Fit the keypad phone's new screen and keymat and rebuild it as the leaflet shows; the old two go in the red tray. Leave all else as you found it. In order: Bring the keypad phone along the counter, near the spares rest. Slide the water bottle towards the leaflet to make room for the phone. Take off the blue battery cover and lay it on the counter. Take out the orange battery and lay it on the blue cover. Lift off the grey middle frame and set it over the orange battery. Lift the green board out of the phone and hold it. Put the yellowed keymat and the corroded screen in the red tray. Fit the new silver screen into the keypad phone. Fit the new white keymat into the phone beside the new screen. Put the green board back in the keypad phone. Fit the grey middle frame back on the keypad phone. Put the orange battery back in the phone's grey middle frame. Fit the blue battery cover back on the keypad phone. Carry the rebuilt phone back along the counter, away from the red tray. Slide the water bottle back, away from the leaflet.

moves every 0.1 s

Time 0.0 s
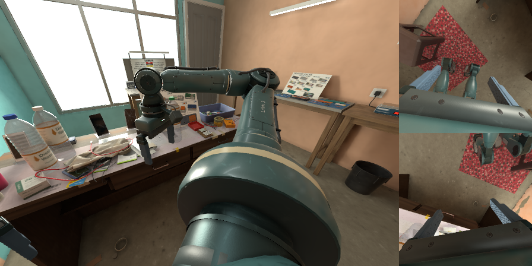C530 R467567335500600499462500408110e540516346 L422568256500600500538500592110e396523186 E432529

hold
R500497500 L500497500
R500491500e500491500 L500491500e500491500
R500482500e500482500 L500482500e500482500
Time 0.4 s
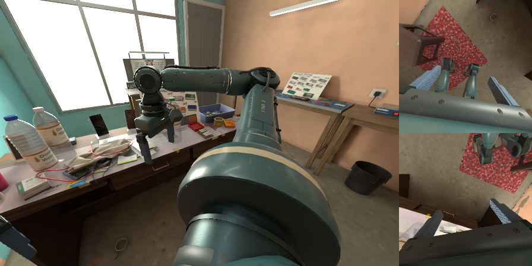C530 R467566335500600499462500408110e540517346 L422567256500600500538500592110e397523186 E432529

R500476500e500477500 L500477500e500477500
R500474500e500476499 L500474500e501476500
R500478500e500478499 L500477500e500479500
R500481500e500480500 L500480500e500481500
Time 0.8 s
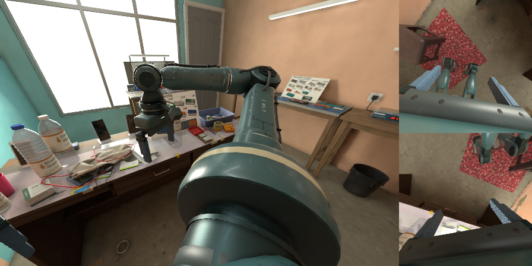C530 R466565335500600499462500408110e540516346 L422566256500600500538500592110e397523186 E432529

R500483500e500482501 L500483500e499482500
R500489500e500486502 L500489500e499485500
hold
R500500500
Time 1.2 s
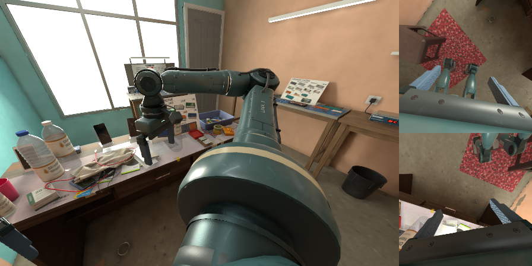C530 R466567335500600499462499408110e540517346 L422569256500600500538500592110e396523186 E432529

hold
hold
hold
hold
R500500501500502500500
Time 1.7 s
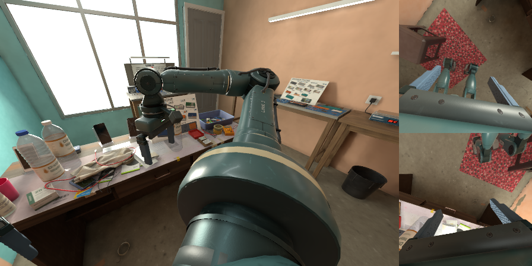C530 R467567335500600499462500408110e540516346 L422568256500600500538500592110e396523186 E432529

R501501503499506501500
R501502506499510501500
R501503509499514501500
R502505510498518502500
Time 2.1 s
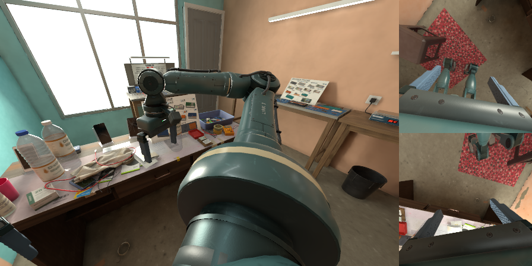C530 R467568337499600498449498414110e542519347 L422568256500600500538500592110e396523186 E432529

R502507511497522502500
R501508512496525502500
R500510512496527502500e505515501
R499512512495529501500e503520503
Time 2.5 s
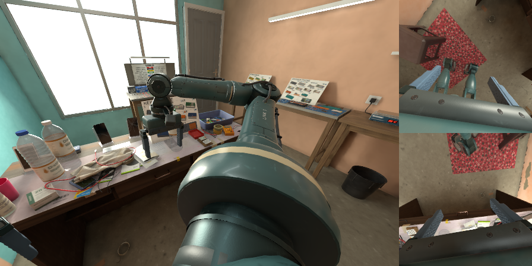C530 R467571342495600494421492439110e545526348 L422568256500600500538500592110e396523186 E432529

R497514511494531500500e499524505
R494515509494531499500e498522505
R492516507494531498500e493522506
R490516505495531498500e491521507
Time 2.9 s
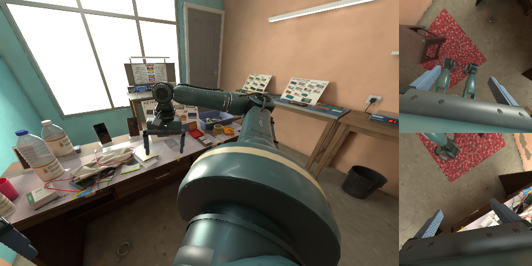C530 R465578346492599488402490482110e544536350 L422568256500600500538500592110e396523186 E432529

R487516504495531497500e488520506
R485516503496530496500e484519506
R483515502497529495500e481515506 Le501500500
R481512500498527495500e480511507
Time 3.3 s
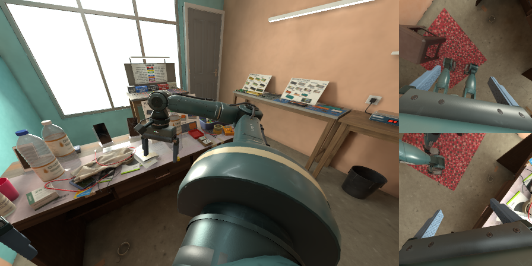C530 R459585347492599486403496526110e538544352 L422568256500600500538500592110e396523186 E432529

R479510500499528495500e477508507
R481509500500525495500e478505505
R484506500502522495500e480502504
R485504500503520495500e480499504
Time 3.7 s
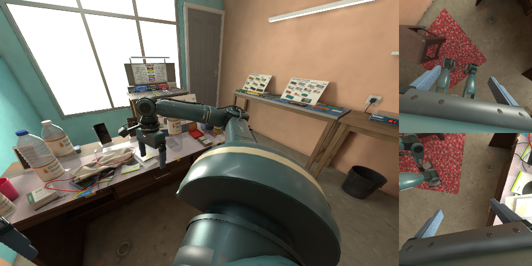C530 R450589347495599489420503560110e527547355 L422568256500600500538500592110e396523186 E432529

R486502501503519496500e482497503
R487501502504517497500e485494503
R489500502504514498500e487493502
R492499502504511498500e489496501
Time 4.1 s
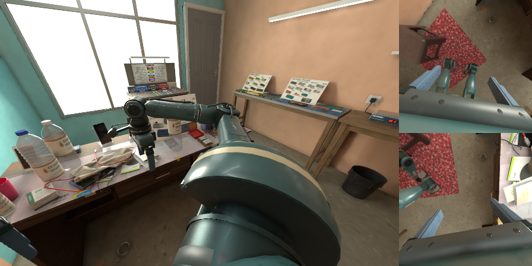C530 R444588348499600496439502579110e520544356 L422568256500600500538500592110e396523186 E432529

R494499502503508499500e492497501
R496500501502506499500e496497501
R498500500501503500500
R499500500
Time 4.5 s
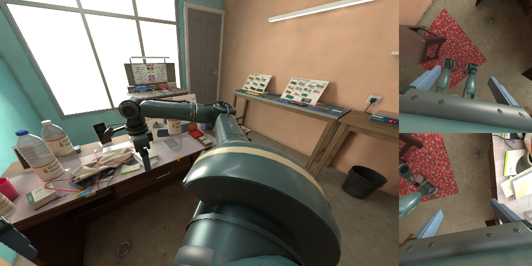C530 R442588348500600500446500584110e518543356 L422568256500600500538500592110e396523186 E432529

R500499500500500500500
hold
R500500500
E504500
E522503
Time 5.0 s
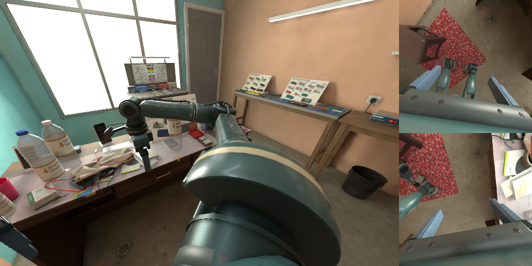C530 R443588349500600500447500585110e518543356 L422568256500600500539500592110e396523186 E433529

E552507
E586511
E615514
E631516
